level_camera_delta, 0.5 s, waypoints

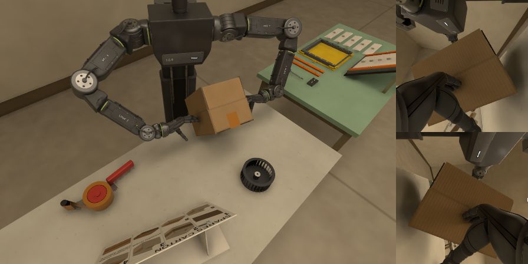R -3 762 622, 82 57 -5, 45 -59 67, 81, tips 12 -11 103, 18 89 104, 3 88 106, -10 90 102, -23 86 87. L 245 762 741, -47 58 -67, 81 59 -7, 81, tips 13 11 103, 18 -90 104, 3 -89 105, -10 -90 102, -23 -86 87. Base. Camera 893, 3 78 62, 100 -4 0

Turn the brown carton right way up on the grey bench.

R493555526584500541500t500500500i499504499m500512497r500500500l500502499 L486555522585499539500t500499501i501494497m499488497r500501500l500498499 B500500500
